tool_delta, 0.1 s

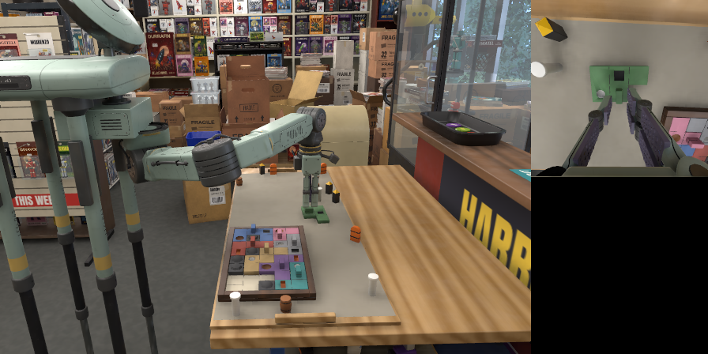R 123 483 1134, 0 100 0, 5 0 -100, 24. Base. Camera 550, -1 34 94, 100 2 0

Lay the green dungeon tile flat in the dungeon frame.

R501500517 B500500500
